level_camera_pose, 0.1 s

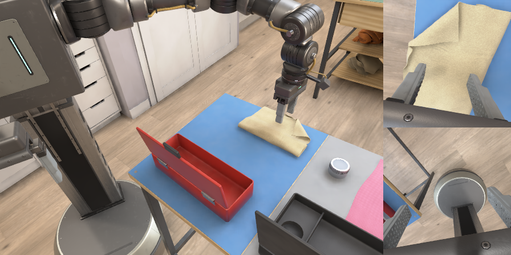R -342 366 276, 0 100 0, -91 0 -41, 110. L 235 582 660, -8 99 -8, -69 -11 -71, 60. Base. Camera 1444, -7 67 73, 99 11 0
R415592319500600500409500459110 L559645415492599492431489429060 B500500500

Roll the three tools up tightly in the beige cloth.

L550645406498600499430498428060
